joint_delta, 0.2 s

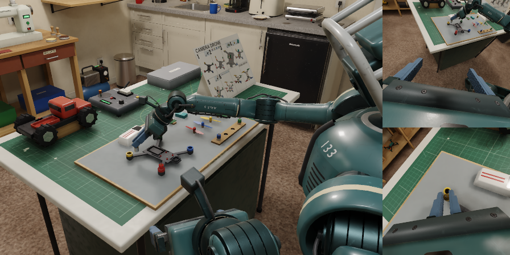R joints 70 23 -61 57 -113 53 -5, 722 -134 85, 58 37 -72, 53 -85 0, 15. L joints -8 57 58 143 -72 90 -2, 303 282 268, 59 -56 -58, -69 -72 -1, 110. Torso joints 325. Base. Camera 126 634 674, 39 -78 -48, -89 -45 1

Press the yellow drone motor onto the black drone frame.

R510468504443511489470486 B500500500
